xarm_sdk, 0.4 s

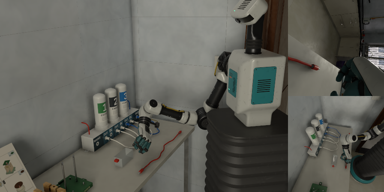R 489 -141 913, 64 26 -72, -41 91 -3, 11, tips 17 28 106, 18 65 108, 6 43 74, -10 40 66, -21 39 60. Base. Camera 561 1136 1646, -9 -94 -33, -99 11 -4
arm.set_servo_cartesian([488.7, -140.8, 913.0, -177.9, 43.5, -154.4])
arm.set_gripper_position(97)
arm.move_thumb(17.3, 28.5, 106.0)
arm.move_index(17.7, 65.3, 107.9)
arm.move_middle(6.1, 43.5, 74.1)
arm.move_ring(-9.7, 40.0, 65.8)
arm.move_little(-21.1, 39.1, 59.6)
base.move(0.0, 0.0, 0.0)

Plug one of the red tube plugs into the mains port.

arm.set_servo_cartesian([479.3, -91.5, 878.3, -179.7, 43.9, -147.1])
arm.set_gripper_position(98)
arm.move_thumb(17.2, 28.3, 106.0)
arm.move_index(17.7, 65.3, 107.8)
arm.move_middle(6.0, 43.5, 73.9)
arm.move_ring(-9.8, 40.2, 65.4)
arm.move_little(-20.8, 39.1, 59.6)
base.move(0.1, 0.0, 0.0)
